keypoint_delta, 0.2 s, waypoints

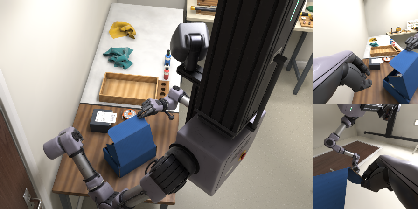R -5 1309 1120, -85 29 -45, -9 -91 -41, 0, tips 15 40 125, 21 54 125, 5 53 125, -12 42 57, -27 39 52. L -269 1240 902, 39 89 24, 30 12 -95, 9, tips 15 -31 125, 21 -57 126, 5 -53 126, -11 -41 66, -27 -38 60. Base. Camera 1562, 4 73 68, 100 -6 0

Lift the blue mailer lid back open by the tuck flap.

R515492483494495508496496504t504530486i499486494m500486493r500501499l500500499 L501500501496498508502501491t500494500i499506500m500502499r500500500l500500500 B500500500
